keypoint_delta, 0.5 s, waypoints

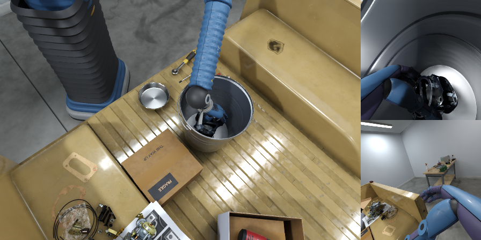R -662 481 494, 73 51 -45, -52 -1 -86, 116, tips 15 -27 139, 23 111 142, 6 111 142, -11 111 137. L 174 952 439, -15 99 -3, -98 -15 -16, 92, tips 17 9 145, 23 -96 143, 6 -98 143, -11 -94 137. Camera 1016, 5 90 43, 100 -6 0

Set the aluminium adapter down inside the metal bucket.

R500500500501500499501500499 L501511501514501503484497496t499461503i497528498m500515498r502509500
